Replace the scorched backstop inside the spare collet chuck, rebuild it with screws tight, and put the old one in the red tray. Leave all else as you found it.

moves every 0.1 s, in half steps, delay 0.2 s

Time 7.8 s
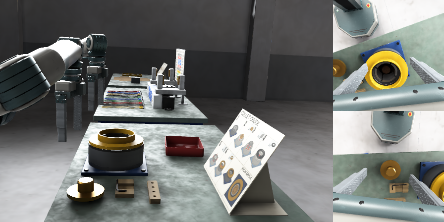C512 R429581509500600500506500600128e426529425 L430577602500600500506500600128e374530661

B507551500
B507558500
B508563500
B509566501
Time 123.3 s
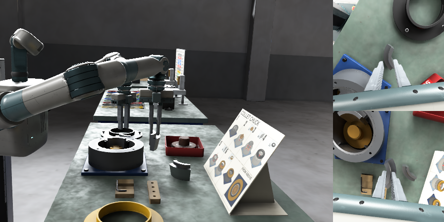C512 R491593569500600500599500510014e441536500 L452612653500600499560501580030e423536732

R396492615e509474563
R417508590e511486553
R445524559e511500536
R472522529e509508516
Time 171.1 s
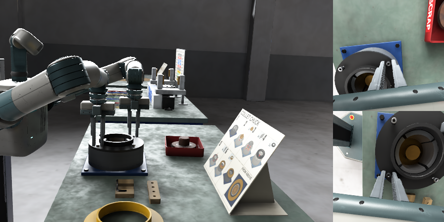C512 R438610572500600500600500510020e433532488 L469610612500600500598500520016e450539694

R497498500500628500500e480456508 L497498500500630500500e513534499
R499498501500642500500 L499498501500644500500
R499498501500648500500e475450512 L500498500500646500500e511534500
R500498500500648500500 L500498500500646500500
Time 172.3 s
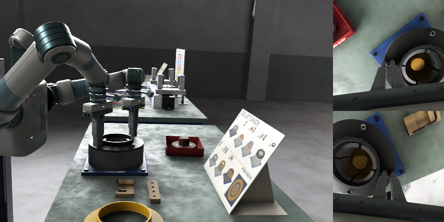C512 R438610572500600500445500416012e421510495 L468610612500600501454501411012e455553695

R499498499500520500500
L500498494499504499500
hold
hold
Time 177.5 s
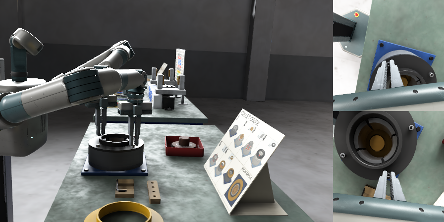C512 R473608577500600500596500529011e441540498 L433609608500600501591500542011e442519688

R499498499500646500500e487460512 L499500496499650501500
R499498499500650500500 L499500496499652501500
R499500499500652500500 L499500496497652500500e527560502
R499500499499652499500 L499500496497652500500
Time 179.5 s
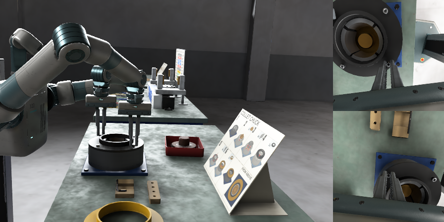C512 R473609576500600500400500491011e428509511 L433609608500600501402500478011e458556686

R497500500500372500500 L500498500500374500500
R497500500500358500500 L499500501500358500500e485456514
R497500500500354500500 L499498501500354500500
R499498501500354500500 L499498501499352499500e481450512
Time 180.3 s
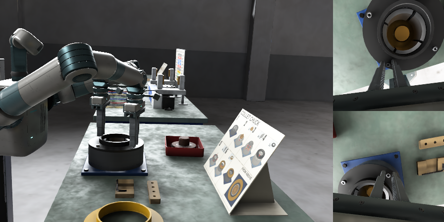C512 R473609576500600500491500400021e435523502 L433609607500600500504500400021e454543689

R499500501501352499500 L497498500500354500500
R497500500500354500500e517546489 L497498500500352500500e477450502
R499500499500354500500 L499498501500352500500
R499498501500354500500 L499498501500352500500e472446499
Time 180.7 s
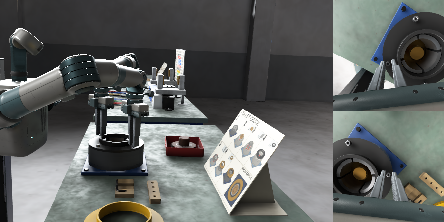C512 R473609576500600501571500429021e438531499 L433609607500600500579500439021e450534689

R497498500500352500500 L497498500500354500500
R497498500500352500500e514536498 L499498499500354500500
R499498499500352500500 L497498500500354500500
R499498501500354500500 L500498500500352500500e464442490
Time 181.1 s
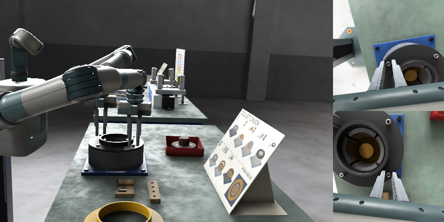C512 R473609576500600500600500508021e441538498 L433609607500600500598500521021e446525689

R499500501500354500500 L497498500500352500500
R499500501500354500500e513532505 L497498500500352500500
R497498500499352499500 L497498500500354500500
R497498500499352499500 L499498501500354500500e456438476
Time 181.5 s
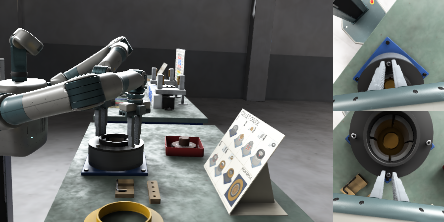C512 R473609576499600500558500582021e443544497 L433609607499600500546500589021e440515687

R497498500499352499500 L499498501500354500500
R497500500500358500500 L499496501501358499500
R499498499500398500500 L499498499500396497500
R499498499500450500479e501504501 L499498499499448499479
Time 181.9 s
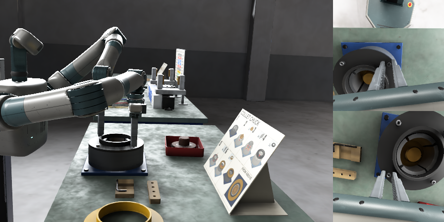C512 R473609576500600500474500597021e444549497 L433609607499600500462500593021e432504683

R500498500500524500500e494476503 L497498500500524500500
R499498501500584500500 L500498500499584501500e536542524
R500500500500624500500 L500498500500624500500
R500500500499640499500 L501498499499640501500
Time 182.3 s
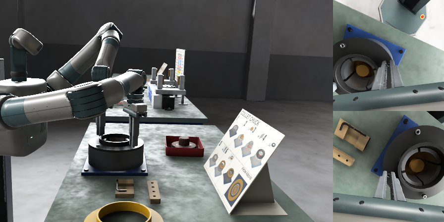C512 R473609576500600500454500589011e445550497 L433609607500600500442500582011e428499681

R500500500499644499500e491470505 L501498499500646500500e551568529
R500500500500646500500 L500498497499646501500
R499500499500646500500 L500498497497646500500e542564519
R500500497500646500500 L500498497497644500500
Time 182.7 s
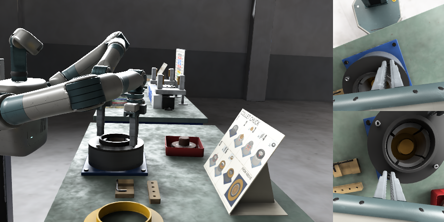C512 R473609577500600500532500595011e443545497 L433609608499600501519499598011e436509685

R500500497500646500500e490464509 L502498496497646500500
R500500497500646500500 L500498494497646500500
R500500497500646500500 L500498494497646500500e532560508
R500500497499648499500 L499498496497648500500
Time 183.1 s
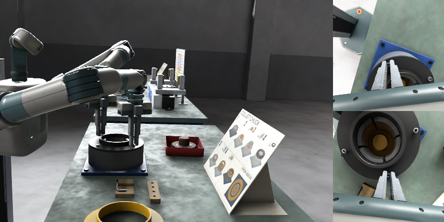C512 R473609577499600501592500538011e441539498 L433609608499600501587500550011e442519688

R497500497499650499500e485458514 L499498496499650501500
R497500497500652500500 L499498496499652501500
R497500497500652500500 L497498494499654501500e527560500
R497500497499652501500 L497498494497654500500
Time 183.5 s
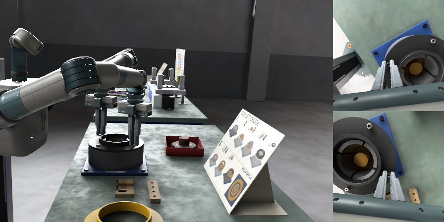C512 R473609577500600501588500453011e439532499 L433609608500600501594501466011e448529689

R497500497499652501500e483452523 L497498494497652500500
R497500497499652501500 L496498496499652501500
R496500498499652499500 L496498496499652501500e521556497
R496500498497650500500 L496498496499654501500
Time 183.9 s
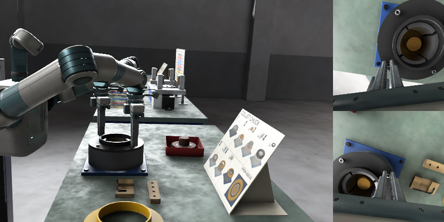C512 R473609577500600501518501402011e436525501 L433609608500600501532501405011e452538689

R496500498499650501500 L496498496499654501500
R496500498500652500500e479448542 L496498498499654501500e514556495
R497500500500652500500 L496498498499652501500
R497500500500652500500 L496498498499652501500
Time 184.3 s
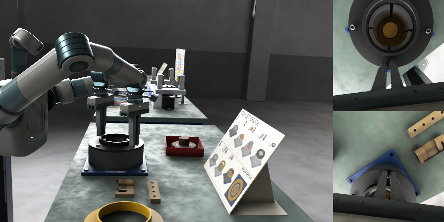C512 R473609576500600500435500424011e432516506 L433609607501600501445501416011e455547688

R497500500499628501500 L496498498499630501500
R497500500499582501500 L497498500499582501500
L497498500500538500500
hold
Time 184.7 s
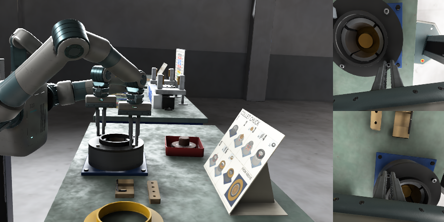C512 R473609576500600500400500497011e427507513 L433609607500600500401500484011e458556686

hold
hold
R499500501500450500510 L497498500500452500510e495484507
R499500501500402500500 L497498500500402500500
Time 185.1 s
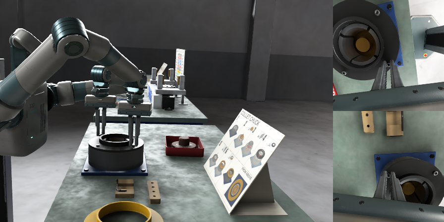C512 R473609576500600500400500507011e426505515 L433609607500600500400500493011e458558686

R499498501500366500500 L499498499500366500500e487454512
R499496499501356499500e527554459 L499498499500356500500
R499498499501352499500 L500498500500354500500
R499498499500352500500 L499498501500352500500
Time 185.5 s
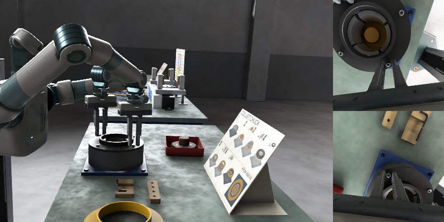C512 R473609577500600500411500454021e429510511 L433609607500600500418500442021e457553687

R497498500500352500500 L499498501500352500500e483452511
R500498500500354500500 L497498500500352500500
R497498500500354500500e522550477 L497498500500354500500
R497500500500354500500 L497498500500354500500
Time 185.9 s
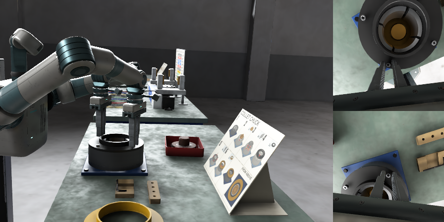C512 R473609576500600500479500402021e433519505 L433609607500600500492500400021e455545688

R497498500500354500500 L497498500500354500500e479450503
R499500501500354500500 L497498500500352500500
R500498500500352500500e518544487 L497498500500352500500
R497498500500352500500 L497498500500352500500
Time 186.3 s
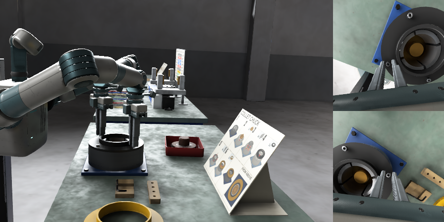C512 R473609576500600500561500421021e437527501 L433609607500600500571501429021e451536689

R497498500500352500500 L499498501500354500500e472446499
R497500500500354500500 L499498501501354499500
R497500500500354500500e514540495 L499498501501354499500
R497498500500354500500 L497498500500352500500
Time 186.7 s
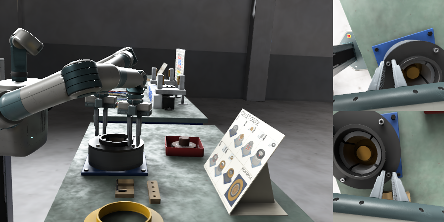C512 R473609576500600500600500496021e440534499 L433609607500600500600500509021e447527689

R497498500500352500500 L499498499500352500500e466446490
R499498501499352501500 L497498500500352500500
R500500500499352501500e513534502 L499498501500354500500e460440483
R500500500500354500500 L497498500500354500500
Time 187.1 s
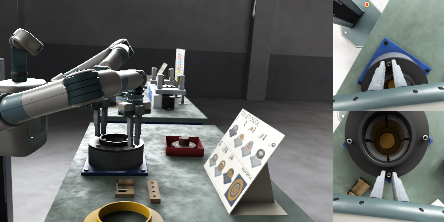C512 R473609576500600500567500574021e442541497 L433609607499600500557500582021e441517688

R497498500500354500500 L499498501499354499500
R497498500500362500500e508528500 L497498500499360499500e456442473
R497498500500400500500 L500498500500402500500
R497498500500454500479 L499498499500456500479
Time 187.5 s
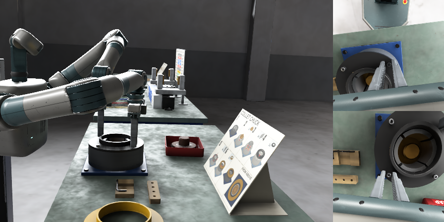C512 R473609576500600500487500599021e444547497 L433609607500600500474500597021e434507684

R499498501499530499500 L499498501500530500500
R500498500499590499500 L499498499499588499500e535542520
R500498500500626500500 L499498499500626500500
R500498500500640500500e491472502 L500498497499642501500e547564525
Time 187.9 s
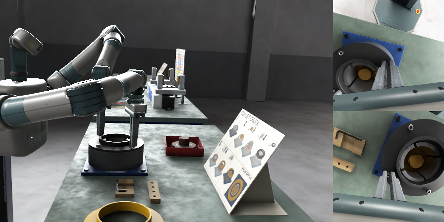C512 R473609576500600500469500595011e444548497 L433609607500600500456500590011e430502682

R499500499500646500500 L500498497499646501500
R500500497499646499500 L500498497497646500500
R500500497499646499500e490466504 L500498497497646500500e542566519
R500500497499646499500 L500498497497646500500
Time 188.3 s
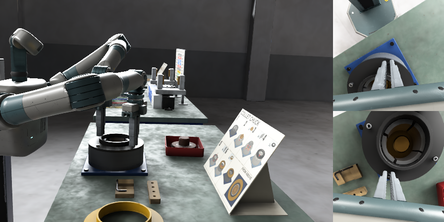C512 R473609577499600500547500588011e443544497 L433609608499600501535500594011e437512686

R500500497500646500500 L499498496500646500500
R500500497500646500500e488464508 L499498496500646500500e532560508
R499500496500646500500 L499498496499646501500
R499500496499648499500 L499498496499648501500e530560505
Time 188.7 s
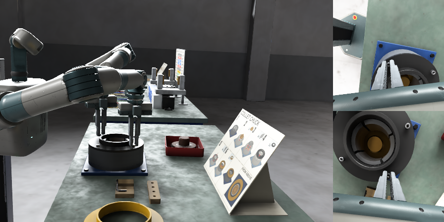C512 R473609577499600501598501522011e441538498 L433609608500600501594500535011e444522689

R497500497499650499500 L499498496499652501500
R497500497497652500500 L497498494497654500500e527558502
R497500497499652501500 L497498494499654501500
R497500497499652501500e482452522 L496498496499652501500
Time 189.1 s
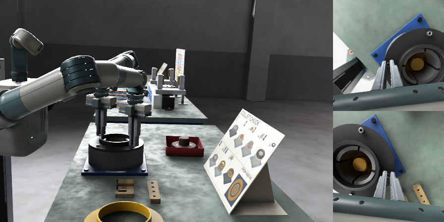C512 R473609577500600501579501439011e438532499 L433609608500600501587501450011e449531689

R497500497500652500500 L496498496499652501500
R497500497499652499500 L496498496499654501500e521558499
R496500498499652499500 L496498496499654501500
R496500498499652501500 L496498496499654501500
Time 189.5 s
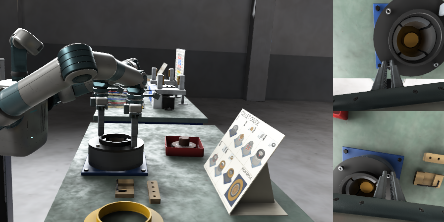C512 R473609577500600501502501400011e435523502 L433609608501600501516501401011e453541689

R496500498499652501500e479450539 L496498498499654501500e517556495
R496500498500650500500 L496498498499652501500
R497500500500650500500 L496498498499652501500
R497500500499650501500 L496498498500652503500e514556492
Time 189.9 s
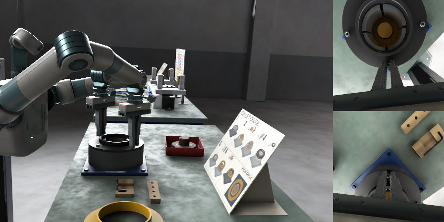C512 R473609576500600501423500437011e431515507 L433609607501600500432501426011e456550688

R497500500499624501500 L496498498501626501500
R499498499497578500500 L497498500500578500500
L499498499500534500500
hold
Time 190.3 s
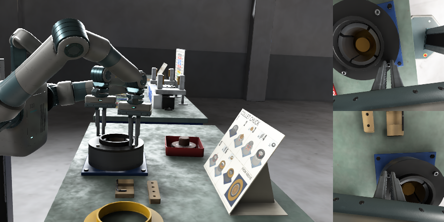C512 R473609576500600500401500513011e427506514 L433609607500600500400500499011e458558686

hold
hold
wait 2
R499498501500452500510 L497498500500452500510
R499498501500402500500 L497498500500404500500
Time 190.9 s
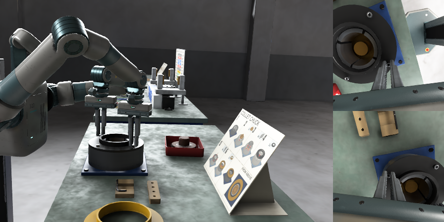C512 R473609576500600499402500521011e426504516 L433609607500600500400500507011e459559685

R499500499500366500500 L497498500500368500500e488458514
R499500499501356499500 L499500499500356500500
R497500500501354499500e529554460 L497498500500354500500
R497498500500354500500 L497498500500352500500
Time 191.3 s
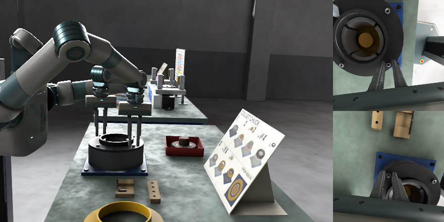C512 R473609577500600499403500477021e429509512 L433609607500600500406500465021e458555686

R497498500500354500500 L499498501499352499500e482452513
R500498500500354500500 L499498501499352499500
R499498501500352500500 L499498501500354500500
R497498500500352500500e522550480 L497498500500354500500e481452506
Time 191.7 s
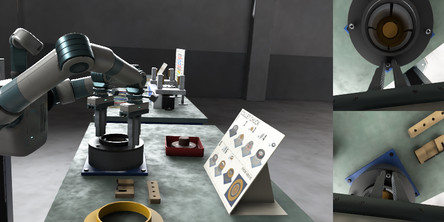C512 R473609576500600500454500411021e433518505 L433609607500600500467500406021e455547688

R497500500500352500500 L497498500500354500500
R497500500500354500500 L497498500500352500500
R497498500500354500500e519546488 L497498500500352500500e477450502
R497498500500354500500 L500498500500352500500
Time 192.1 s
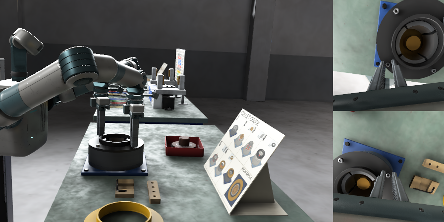C512 R473609576500600500539500408021e437526501 L433609607500600500550500414021e452538689

R499498501500352500500 L497498500500354500500
R497500500500352500500e516542494 L497498500500354500500e473448498
R500498500500354500500 L497498500500354500500
R499498499500354500500 L499498501500352500500
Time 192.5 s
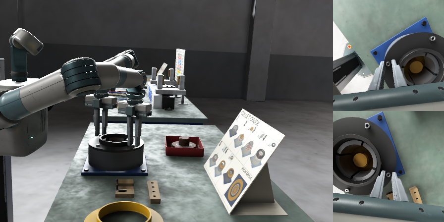C512 R473609576500600500596500471021e439534499 L433609607500600500599500484021e448529689

R497498500500354500500e514538498 L497498500500352500500e468444492
R497500500499352501500 L499498501500352500500
R497500500499352501500 L497498500500354500500e461438484
R499498501500352500500 L497498500500354500500
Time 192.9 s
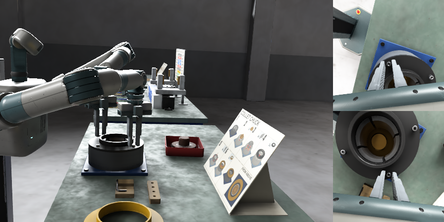C512 R473609576500600500584500554021e442540497 L433609607500600500576500565021e443520688

R497498500500354500500e511530503 L497498500500354500500
R497498500500362500500 L500498500500360500500
R499498499500402500500 L500498500500400500500
R499498501500454500479 L499498501500456500479
